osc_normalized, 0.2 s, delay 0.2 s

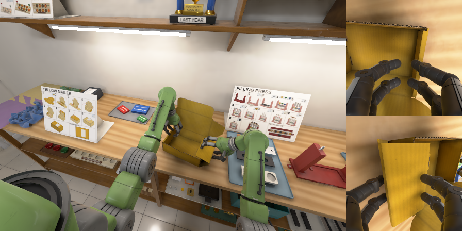R 557 -56 75, 21 59 -78, 18 76 62, 58, tips 18 -38 147, 18 35 147, -18 38 147, -18 -38 147. L 600 151 106, 2 -11 -99, 17 98 -11, 15, tips 18 18 145, 18 -13 146, -18 -14 145, -18 14 145. Base. Camera 116 22 683, 72 19 -67, 26 -97 0

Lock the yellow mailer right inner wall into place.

[-0.001, -0.005, 0.004, 0.064, -0.018, -0.005, 0.04, 0.000, 0.000, 0.000, 0.000, 0.014, 0.000, 0.000, 0.000, 0.000, 0.000, 0.000, 0.000, 0.015, 0.050, -0.004, -0.009, -0.046, 0.006, 0.31, 0.000, -0.008, 0.004, 0.000, 0.008, 0.000, 0.000, 0.009, 0.002, 0.000, -0.008, 0.001, 0.000, 0.000, 0.000]
